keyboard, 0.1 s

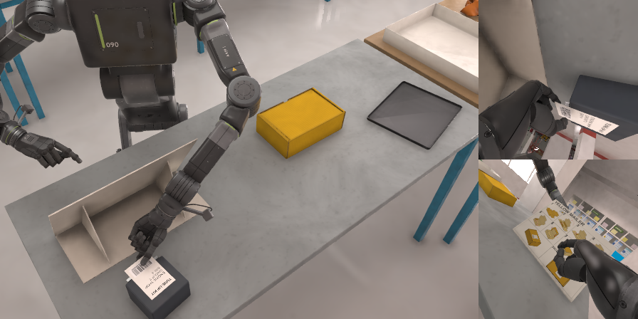R -517 996 901, 46 87 -18, 81 -50 -31, 0, tips 32 78 95, 28 110 121, 5 40 64, -10 38 59, -22 38 54. L -246 1037 607, -36 31 -88, 48 -74 -47, 17, tips 15 -24 124, 16 -69 125, 6 -43 74, -10 -40 66, -22 -39 60. Base. Camera 1117, 1 73 68, 100 -1 0

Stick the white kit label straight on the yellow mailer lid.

L> s1 x1
